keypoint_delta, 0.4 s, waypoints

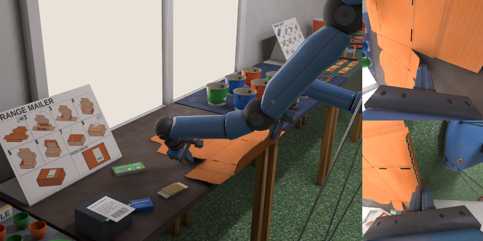R 356 682 1541, -36 91 -20, 81 20 -55, 7. L 35 727 1434, 36 77 53, -43 64 -64, 0. Base. Camera 1513, 0 37 93, 100 -1 0

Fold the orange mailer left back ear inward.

R478515515535509475524500482 L532462543483514485495519478 B500500500
